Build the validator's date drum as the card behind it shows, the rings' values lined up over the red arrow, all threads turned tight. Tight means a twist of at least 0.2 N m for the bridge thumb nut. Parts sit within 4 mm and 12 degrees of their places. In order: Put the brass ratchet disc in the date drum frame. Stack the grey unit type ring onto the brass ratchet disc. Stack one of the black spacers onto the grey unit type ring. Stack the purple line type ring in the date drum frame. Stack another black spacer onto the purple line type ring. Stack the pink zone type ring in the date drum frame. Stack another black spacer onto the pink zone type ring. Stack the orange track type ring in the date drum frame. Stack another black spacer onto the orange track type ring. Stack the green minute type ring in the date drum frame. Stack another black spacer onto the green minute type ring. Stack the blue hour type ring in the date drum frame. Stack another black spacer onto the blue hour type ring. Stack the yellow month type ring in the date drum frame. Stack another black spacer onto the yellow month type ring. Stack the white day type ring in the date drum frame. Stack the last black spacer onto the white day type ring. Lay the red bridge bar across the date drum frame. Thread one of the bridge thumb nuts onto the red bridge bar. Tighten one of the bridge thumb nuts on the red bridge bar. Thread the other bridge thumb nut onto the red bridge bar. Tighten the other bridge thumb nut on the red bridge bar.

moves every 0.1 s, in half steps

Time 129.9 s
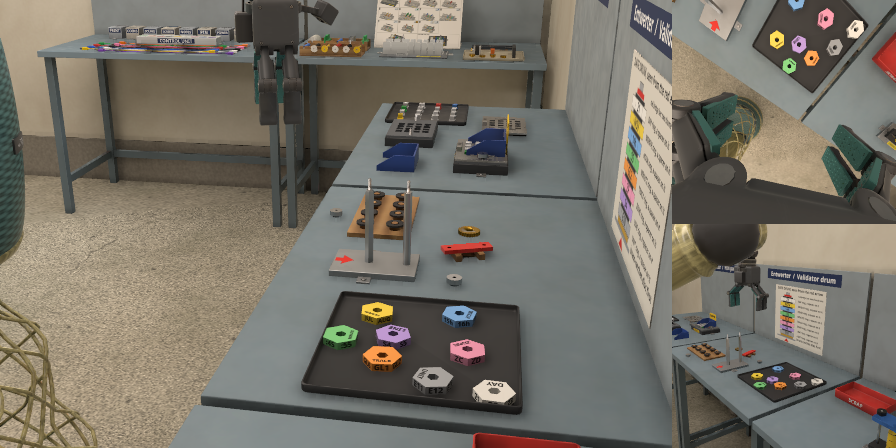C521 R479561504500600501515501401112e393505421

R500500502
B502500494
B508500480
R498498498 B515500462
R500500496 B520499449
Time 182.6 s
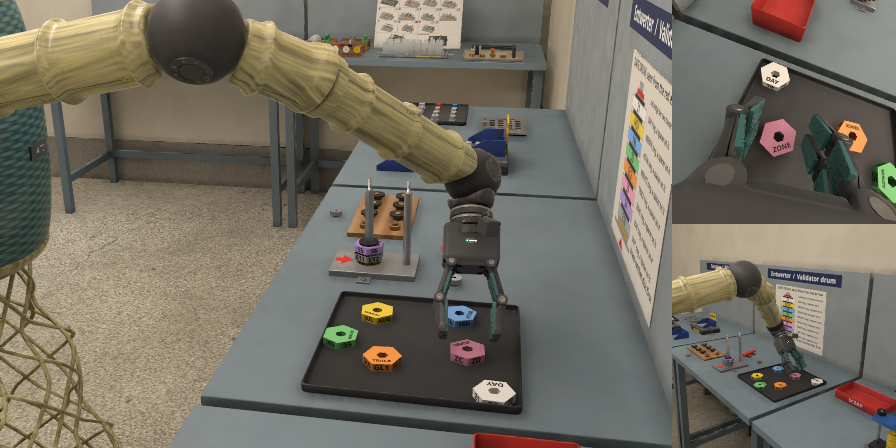C521 R545636495491575434401500513060e459534485

R498520496
R498518500
R500512500
hold
R500500500
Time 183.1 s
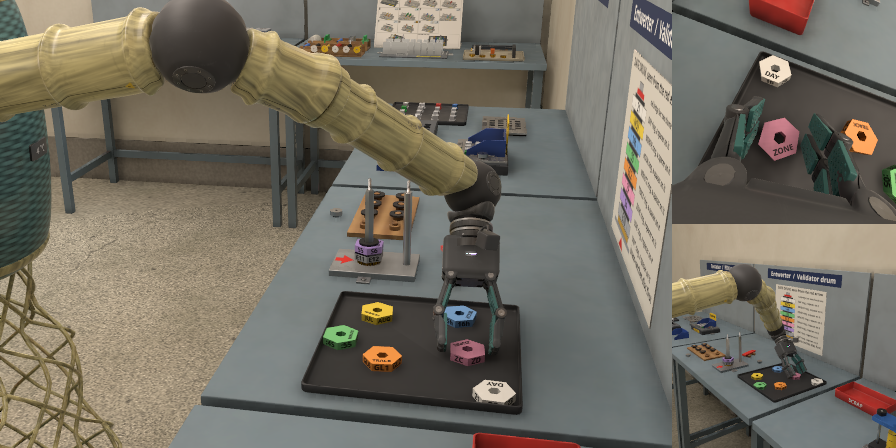C521 R545641494491575434401500513060e459536486

R500500502500500500479
hold
hold
hold
hold
hold
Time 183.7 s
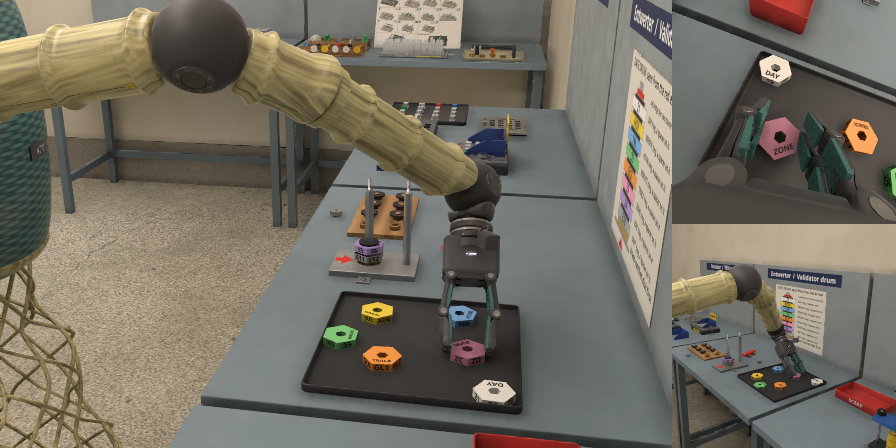C521 R545641495491575434401500513047e459536486

R498494506500496500490e498498494
R494488514500490500500
R489474534500474500500
R483460552498460500500
R477448568500450500500e478430492
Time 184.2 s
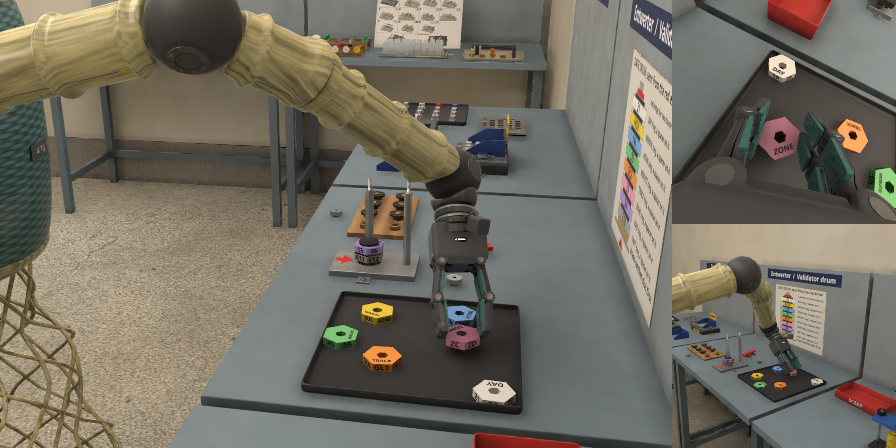C521 R543636501503574433400500495047e457528485

R475444575500446500500e472428487
R475444575502444500500e470430487
R473446575500444502500e468434487
R474444577500442502500e468438487
R474446577500442500500e468442485
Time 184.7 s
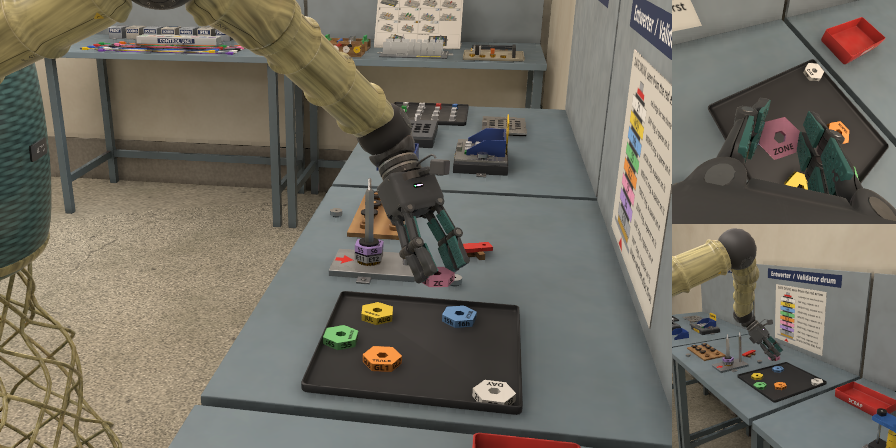C521 R536621522537574444417500445047e449510482

R472446579502444500500e468446483
R472448579502444500500e466452481
R470448579500444500500e466458479
R468448579500444502500e468462477
R468448581500444502500e470466477
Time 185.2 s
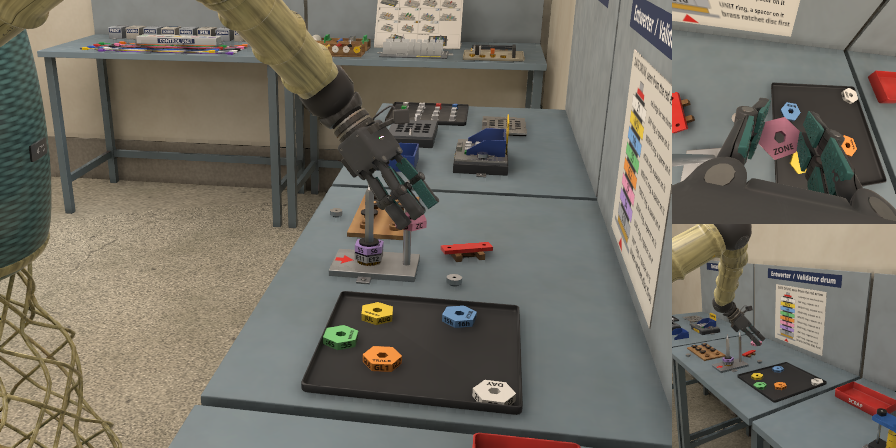C521 R528606543560574471457500410047e440496477

R468454581500442500500
R468460583502442500500
R466466585502444500500
R466476583502446500500e488494482
R470486577500450500500e496502486
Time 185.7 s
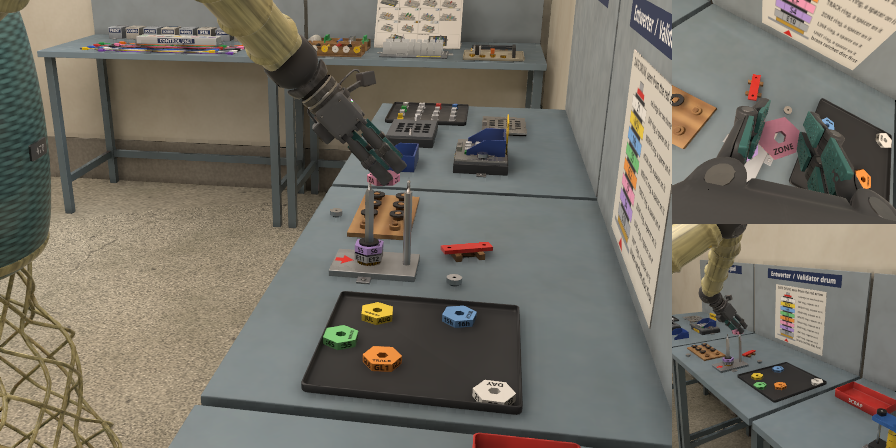C521 R519596566567574505508500400047e434491473

R477496560500460502500
R483500544502470502500
R491502526502482500500
R496502512500492500500
hold
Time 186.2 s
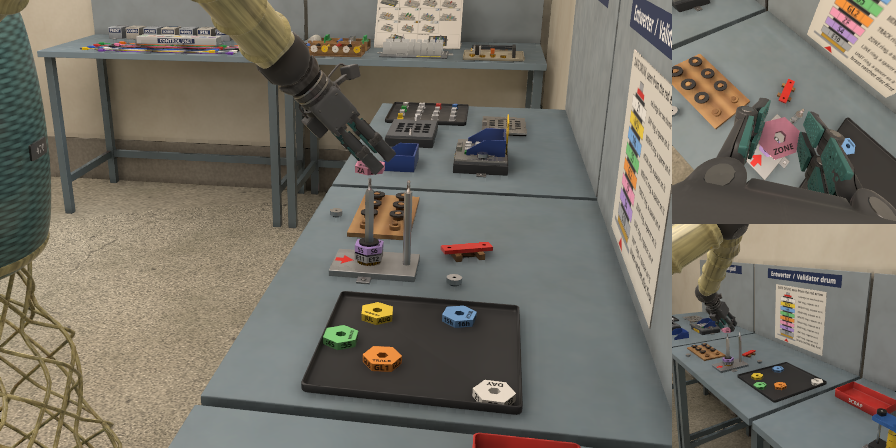C521 R514596576564574521532500405047e434491472

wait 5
R500500500
hold
hold
R500508500
R500516502
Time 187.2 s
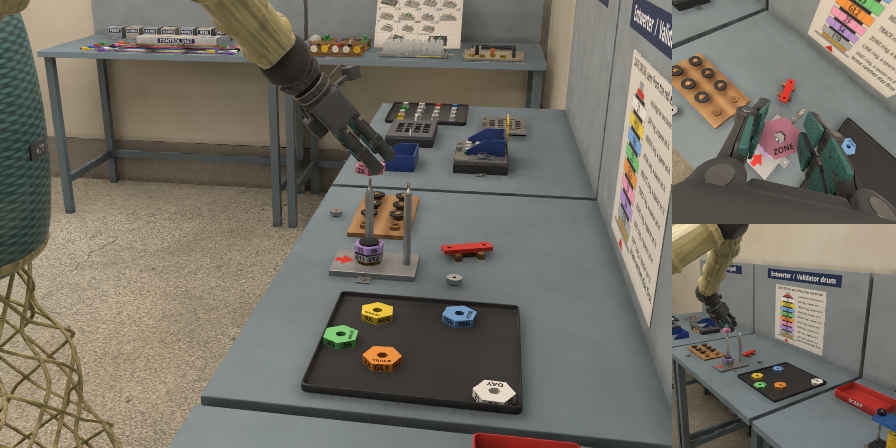C521 R514597576563574521532500405047e434491472

R500526502500498500500
R498532500
R498532500
R498532500
R500538502
